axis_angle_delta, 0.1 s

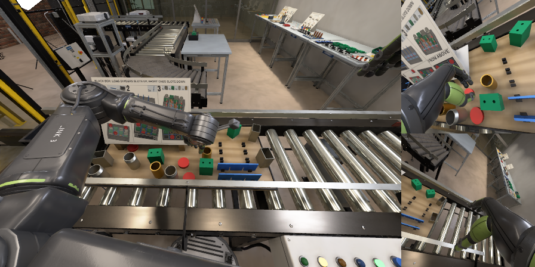R 404 -295 435, 0 0 -100, 100 0 0, 96, tips 15 -12 123, 21 106 124, 4 106 125, -13 107 122, -28 104 102. L 423 76 118, -4 -4 -100, -87 -49 6, 17, tips 15 -31 124, 24 -63 125, 6 -63 125, -10 -40 66, -21 -39 59. Base. Head 10 47. Camera 102 12 557, 67 12 -73, 17 -98 0

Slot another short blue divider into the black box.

right position: 0.0 0.0 0.0; thumb: 0.0 0.0 0.0
left position: 0.0 -5.6 -0.6; rotation: 0.09 -0.22 -0.97 6.7; thumb: 0.0 0.0 0.0; middle: 0.0 0.0 0.0; ring: 0.0 0.0 0.0; little: 0.0 -0.1 0.0
base: 0.0 0.0 0.0
